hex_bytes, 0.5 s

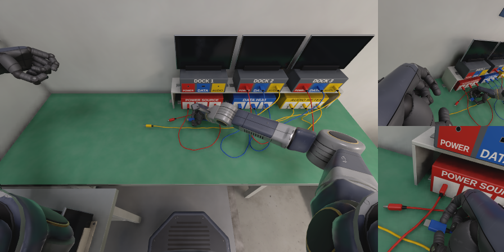R 17 586 456, -47 88 -1, -2 0 100, 5, tips 18 32 106, 18 60 108, 6 44 66, -10 40 58, -21 41 53. L -384 269 373, 82 56 -16, -19 -1 -98, 12, tips 18 -28 107, 17 -66 108, 6 -43 74, -10 -40 66, -21 -39 59. Base. Head 0 54. Camera 1408, 0 81 59, 100 0 0

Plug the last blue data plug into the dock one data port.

91469048160C7FDBA0FFF80482F7F68087D67EC8008137EA7F48087FA7FC80D7EC800800800800800800E0D800800800800800800800800800800800800800800800800800800800800
